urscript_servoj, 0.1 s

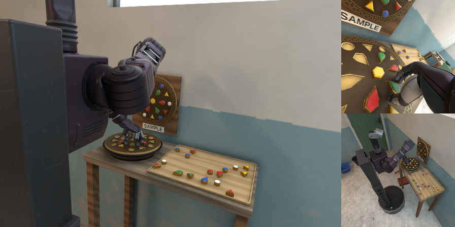R joints 112 -11 -135 108 94 -75 172, 397 1 60, 0 0 -100, 44 -90 0, 34, tips 13 15 104, 19 61 105, 5 62 105, -8 35 53, -18 33 48. Torso joints 677. Base. Camera -351 -411 422, 92 31 -25, 33 -94 7
servoj([1.9494, -0.1874, -2.3627, 1.8913, 1.6382, -1.3029, 3.0104])
rq_move(148)
set_thumb([0.013, 0.015, 0.104])
set_index([0.019, 0.061, 0.105])
set_middle([0.005, 0.062, 0.105])
set_ring([-0.008, 0.035, 0.053])
set_little([-0.018, 0.033, 0.048])
set_torso([0.677])
set_base([0.000, 0.000, 0.0000])

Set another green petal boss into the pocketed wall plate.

servoj([1.9573, -0.1736, -2.3514, 1.9020, 1.6381, -1.3138, 3.0064])
rq_move(143)
set_thumb([0.013, 0.014, 0.104])
set_middle([0.006, 0.063, 0.105])
set_ring([-0.008, 0.034, 0.054])
set_little([-0.018, 0.034, 0.049])
